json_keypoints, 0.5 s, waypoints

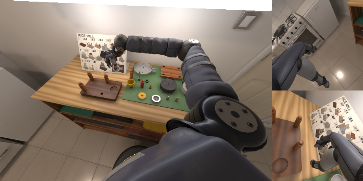R 630 -193 162, 3 1 -100, 97 24 3, 40, tips 15 20 124, 24 75 126, 7 74 126, -10 40 66, -21 39 60. L 300 500 200, 0 0 -100, -88 -48 0, 96, tips 15 12 123, 21 -106 124, 4 -106 125, -13 -107 122, -28 -104 102. Base. Head -34 52. Camera 113 -41 554, 52 -35 -78, -56 -83 0
{"right": {"points": [626.3, -193.7, 282.3, 600.6, -199.8, 161.4, 658.7, -185.6, 163.2], "thumb": [14.7, 19.6, 124.3], "index": [23.8, 74.6, 125.8], "middle": [6.6, 74.2, 125.6], "ring": [-9.9, 40.2, 66.2], "little": [-21.2, 38.7, 59.8]}, "left": {"points": [300.0, 500.4, 320.2, 248.9, 471.9, 200.4, 350.5, 527.9, 199.9], "thumb": [15.1, 12.0, 123.1], "index": [21.1, -105.7, 124.2], "middle": [4.0, -106.2, 125.3], "ring": [-12.5, -106.9, 121.5], "little": [-28.1, -104.4, 102.2]}, "base": [0.0, 0.0, 0.000], "head": [-0.589, 0.900]}

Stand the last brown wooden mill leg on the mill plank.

{"right": {"points": [593.4, -319.3, 259.3, 564.7, -326.3, 139.2, 623.1, -311.5, 139.5], "thumb": [15.4, 19.1, 125.0], "ring": [-9.9, 40.2, 65.7], "little": [-20.9, 38.6, 59.8]}, "left": {"points": [300.0, 500.0, 320.4, 249.0, 471.6, 200.6, 350.6, 527.6, 200.3]}}
